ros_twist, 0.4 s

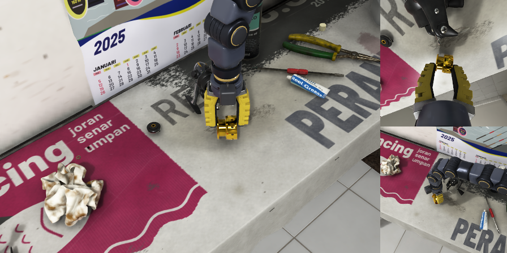R 558 167 63, -1 0 -100, -92 40 0, 31. Camera 785 619 564, -23 -66 -72, -92 39 -6

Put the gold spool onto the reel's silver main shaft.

twist: {linear: {x: -0.059, y: 0.030, z: 0.007}, angular: {x: 0.02, y: 0.02, z: 1.42}}
gripper: {position: 0.027}
